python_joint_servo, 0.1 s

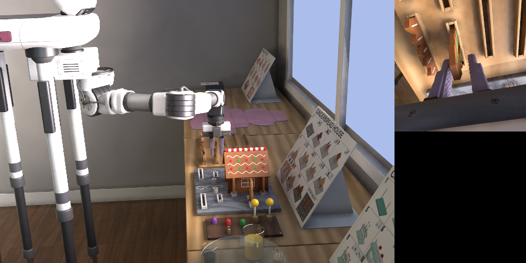R joints 38 94 -99 114 -90 80 -16, 668 138 855, 0 0 -100, 100 2 0, 25. Torso joints 642. Base. Camera 589 -1731 1529, 0 95 -30, 100 -1 -4
arm.servo_j([0.671, 1.638, -1.730, 1.990, -1.575, 1.397, -0.277])
arm.gripper.move(0.025)
torso.move(0.642)
base.move(0.000, 0.000, 0.000)

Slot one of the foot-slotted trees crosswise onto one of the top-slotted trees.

arm.servo_j([0.670, 1.636, -1.732, 1.989, -1.577, 1.396, -0.277])
arm.gripper.move(0.019)
